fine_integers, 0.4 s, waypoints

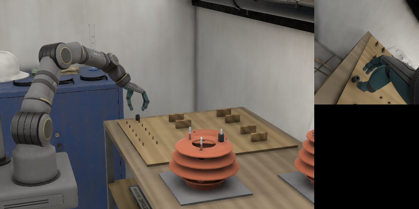R 479 371 63, 0 0 -100, 98 -17 0, 32, tips 13 17 104, 20 62 106, 5 62 106. Base. Camera 40 -1457 628, 26 92 -28, 96 -28 -1
47854,37113,6313,-24033,-20180,-53,3240,1263,1699,10413,1956,6231,10563,505,6167,10581,0,0,0

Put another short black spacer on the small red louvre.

47902,36970,6219,-23995,-20197,-69,3260,1275,1672,10415,1931,6296,10537,535,6176,10599,0,3,1
